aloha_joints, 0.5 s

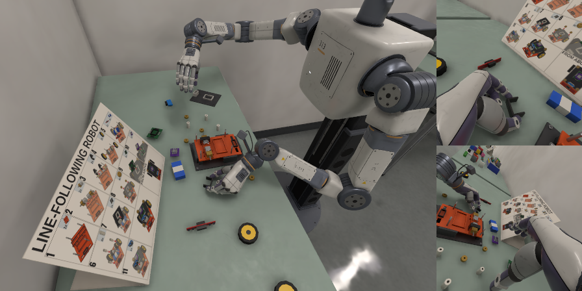R joints 49 59 -42 103 108 -58 -41, 537 -197 188, 12 32 -94, 35 87 34, 96, tips 15 -12 123, 21 106 124, 4 106 125, -13 107 122, -28 104 102. L joints 1 14 -28 117 -29 -69 111, 541 148 17, 66 -37 -65, -50 -87 -1, 21, tips 15 -20 124, 15 -68 125, 6 -43 71, -10 -40 63, -21 -39 56. Torso joints 721. Base. Camera 646 549 657, -20 -65 -73, -97 25 4
[0.018, 0.249, -0.488, 2.038, -0.514, -1.211, 1.939, 0.22, 0.015, -0.020, 0.124, 0.015, -0.068, 0.125, 0.006, -0.043, 0.071, -0.010, -0.040, 0.063, -0.021, -0.039, 0.056, 0.859, 1.035, -0.740, 1.799, 1.877, -1.017, -0.711, 1.00, 0.015, -0.012, 0.123, 0.021, 0.106, 0.124, 0.004, 0.106, 0.125, -0.013, 0.107, 0.122, -0.028, 0.104, 0.102, 0.721, 0.000, 0.000, 0.000]

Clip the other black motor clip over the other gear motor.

[0.301, 0.205, -0.731, 2.058, -0.591, -1.646, 1.391, 0.06, 0.016, -0.028, 0.123, 0.016, -0.061, 0.124, 0.007, -0.043, 0.066, -0.010, -0.041, 0.058, -0.021, -0.040, 0.053, 0.859, 1.035, -0.740, 1.800, 1.877, -1.017, -0.711, 1.00, 0.015, -0.012, 0.123, 0.021, 0.106, 0.124, 0.004, 0.106, 0.125, -0.013, 0.107, 0.122, -0.028, 0.104, 0.102, 0.721, 0.000, 0.000, 0.000]
